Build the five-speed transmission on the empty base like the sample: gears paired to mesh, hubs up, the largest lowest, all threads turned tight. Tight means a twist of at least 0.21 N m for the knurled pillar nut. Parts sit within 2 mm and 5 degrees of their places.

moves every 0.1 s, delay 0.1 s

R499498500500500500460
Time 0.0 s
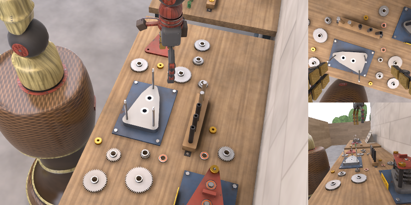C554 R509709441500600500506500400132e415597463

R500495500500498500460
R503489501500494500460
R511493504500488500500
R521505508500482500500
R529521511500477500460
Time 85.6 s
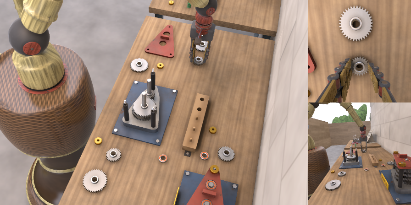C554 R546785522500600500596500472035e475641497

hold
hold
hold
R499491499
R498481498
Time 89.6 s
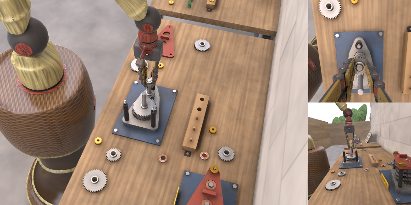C554 R493755466500600500596500472025e426605467

R499524500
R499519500
R499511499
R498506499
hold
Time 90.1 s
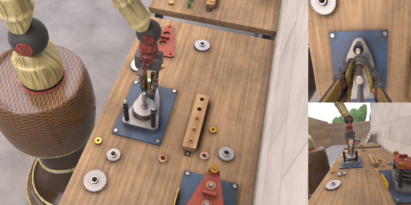C554 R493767466500600500596500472025e435610467

hold
hold
R499500499500500500519
hold
hold
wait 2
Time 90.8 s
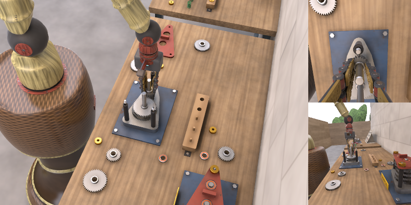C554 R493767466500600500596500472025e436610467

R499497500
R498489500
R498480499
R499466499
R498455498
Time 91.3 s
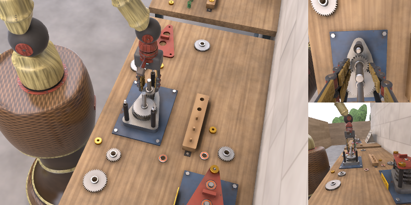C554 R493764466500600500596500472044e433608467

R497451494
R492457487
R485470474
R478484461
R474497453
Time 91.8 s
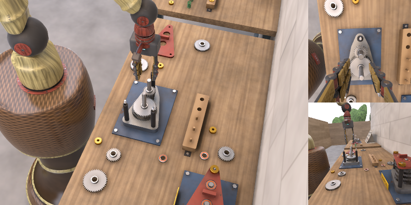C554 R490743461501600500596499472044e415601466

R472505450
R472509450
R472509450
R472509451
R472510451
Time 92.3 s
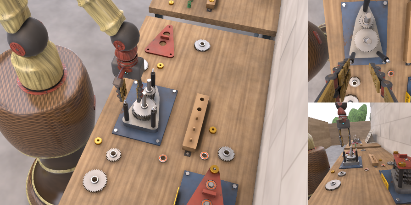C554 R477745436501600501596500473044e409600462

R471511451
R472511451
R472511451
R472513452
R473516453
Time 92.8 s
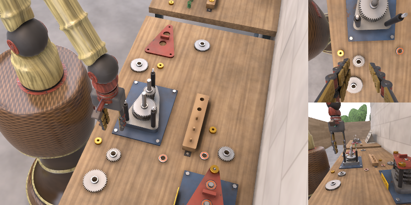C554 R463751411501600502596500473044e411602454

R473520454
R475526457
R477532461
R481539469
R485543477
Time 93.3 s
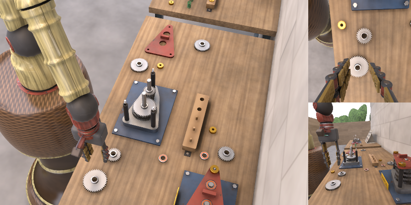C554 R450763388500600502596500472044e416608437

R491542488
R495536495
R498526499
R499516501
R499506501
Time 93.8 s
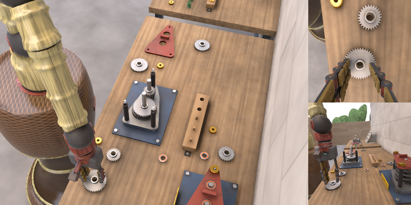C554 R446783382500600501596500472044e423620421

hold
hold
R499499501
hold
hold
R499499501
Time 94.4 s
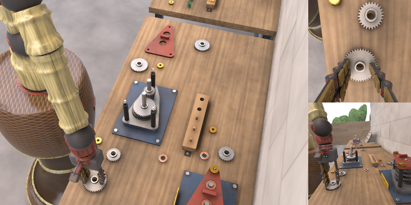C554 R446785382500600500596500472044e424621420

R499499502
hold
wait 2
R500498501500500500472
R500497501
hold
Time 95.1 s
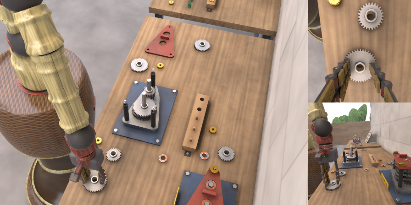C554 R447785382500600501596500473044e424621420

hold
hold
hold
hold
hold
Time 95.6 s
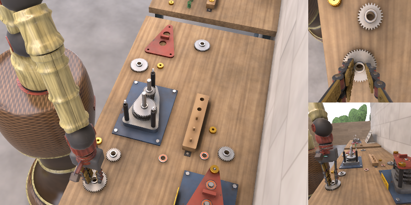C554 R447785382500600501596500473026e424621420

hold
hold
R499490501
R500480502
R503465505
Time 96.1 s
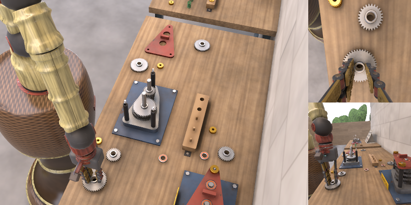C554 R447783382500600501596500472025e423620421

R506453511
R511449519
R516452527500501500500
R520459534
R523465538
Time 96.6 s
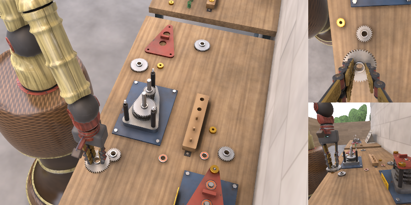C554 R452761391499600500596500472025e416608438

R524470541501500499500
R525473544
R527477546
R528480547
R528482547
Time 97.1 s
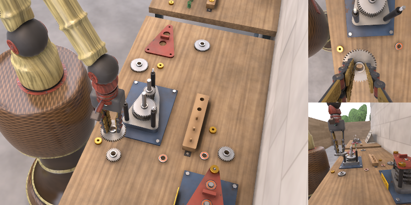C554 R465748413500600499596500471025e410602455

R528483547
R528484547
R528485547
R528487547
R527493545501501499500
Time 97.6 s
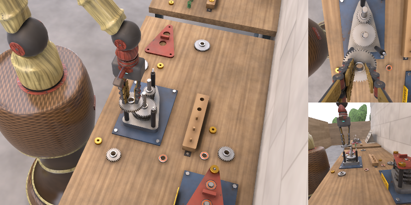C554 R480741437500600499596500471025e408600463

R521504536
R515514525
R508517513
R503513504
R500505500
